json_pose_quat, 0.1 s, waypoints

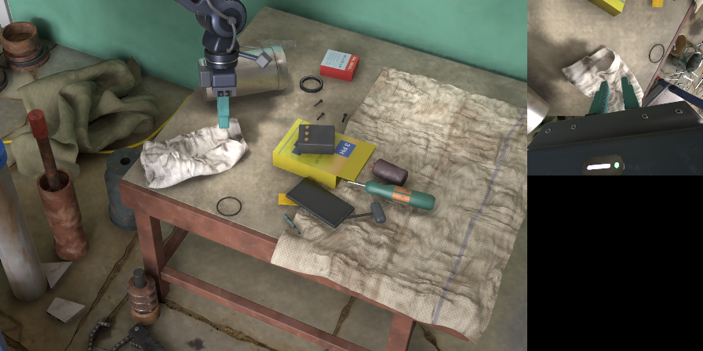R 895 -45 95, -21 -24 -95, -51 -80 32, 23. Camera 172 -1022 1246, 44 51 -74, 76 -65 0
{"arm": {"position": [0.895, -0.045, 0.095], "rotation": [0.148, 0.946, -0.282, -0.064], "gripper": 0.023}}

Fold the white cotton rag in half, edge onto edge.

{"arm": {"position": [0.908, -0.048, 0.097], "rotation": [0.207, 0.899, -0.371, -0.105]}}
